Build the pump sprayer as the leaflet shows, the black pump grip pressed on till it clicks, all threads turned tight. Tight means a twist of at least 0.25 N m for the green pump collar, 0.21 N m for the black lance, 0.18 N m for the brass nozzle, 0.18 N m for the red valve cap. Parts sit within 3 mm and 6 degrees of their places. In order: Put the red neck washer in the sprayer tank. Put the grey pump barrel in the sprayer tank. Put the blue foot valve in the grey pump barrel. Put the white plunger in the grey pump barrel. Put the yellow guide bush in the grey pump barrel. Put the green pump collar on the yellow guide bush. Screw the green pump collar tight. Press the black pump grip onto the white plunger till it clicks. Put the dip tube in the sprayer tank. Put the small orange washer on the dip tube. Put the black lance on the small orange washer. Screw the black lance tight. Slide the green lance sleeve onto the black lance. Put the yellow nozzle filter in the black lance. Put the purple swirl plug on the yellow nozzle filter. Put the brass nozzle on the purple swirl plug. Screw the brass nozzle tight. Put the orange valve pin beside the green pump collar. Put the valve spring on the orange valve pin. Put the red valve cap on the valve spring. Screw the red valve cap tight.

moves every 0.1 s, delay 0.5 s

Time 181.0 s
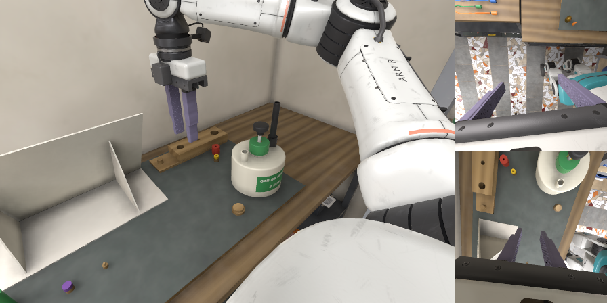C535 R473569360501600500573499432044e547511343 L416536186500600500562500578128e433500120 E449535

R456511464500480500500e457502487
R457512463500480500500e457505485
R457512463500480501500e458506482
R458512463500481501500e459508479
R459511462500481501500e459510476
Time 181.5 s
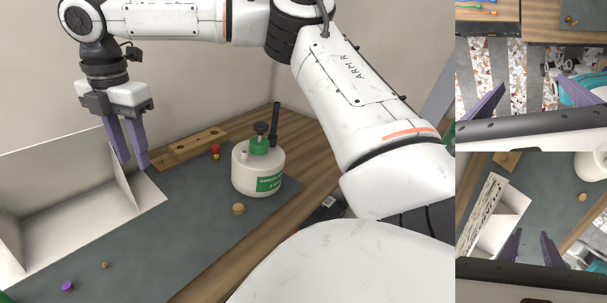C535 R445576340500600500595500468044e520509339 L416536186500600500562500578128e433500120 E449535

R460513461500480501500e460511473
R460515461500480501500e461514470
R463522463500482500500e464518468
R466528465500483500500e468522468
R469533467500485501500e471524468
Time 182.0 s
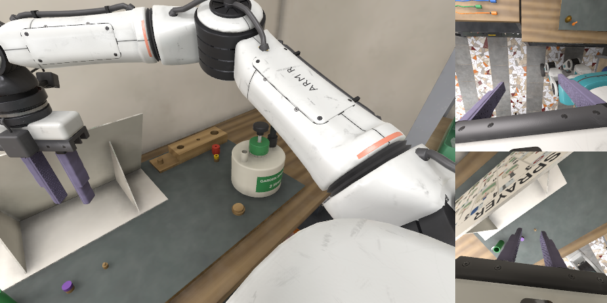C535 R424582322501600500600499501044e501512331 L416536186500600500562500578128e433500120 E449535

R473533470500487501500
R479527477500489501500
R485519484500492501500
R492510492
hold
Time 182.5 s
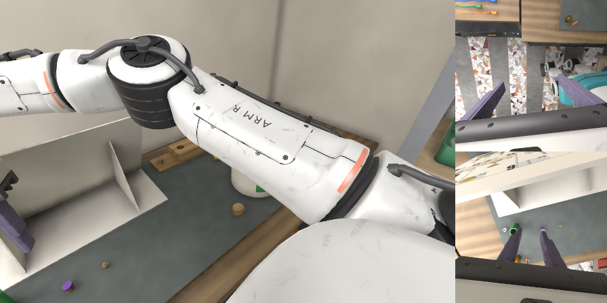C535 R404593301501600500593499536044e479521314 L416537186500600500562500578128e433501120 E449535

hold
hold
hold
R500507501500499500500
R500515502
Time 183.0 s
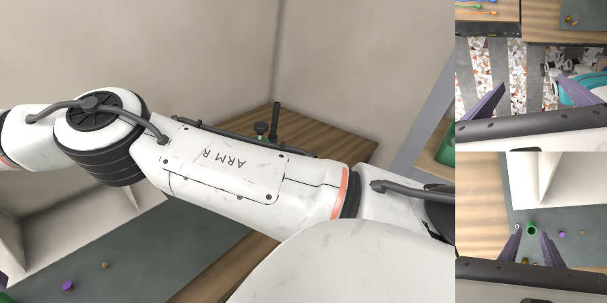C535 R396604292501600500587499549044e470531300 L416536186500600500562500578128e433500120 E449535

R500519502
R500518501
R500514500
R500510500
R500505500
